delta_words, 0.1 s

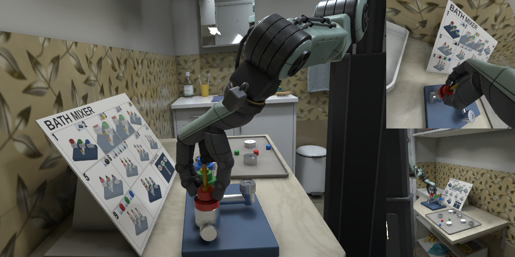R 8 216 448, 0 100 0, -77 0 64, 28, tips 19 32 148, 31 79 150, 8 79 150, -13 50 72. Base. Camera 337, -2 23 97, 100 7 0

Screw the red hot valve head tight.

R right 0 ccw 9 open 6t500497500i500504500m500504500r500500500
